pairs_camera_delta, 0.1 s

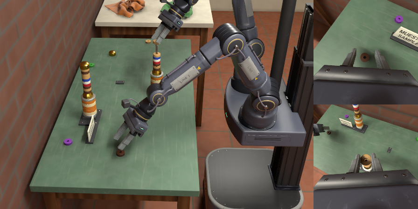R 0 -277 1713, -60 78 16, -45 -50 74, 28. L -136 135 1484, -61 75 23, -34 -52 78, 51. Base. Camera 1760, 0 -83 -56

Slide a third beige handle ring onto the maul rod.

R: position x=+0 y=+4 z=+2 rotation rx=+0.3 ry=+0.7 rz=-0.8 grip=-28 | L: position x=+0 y=+0 z=+0 | base forward=+0 left=+0 turn_left=+0.0
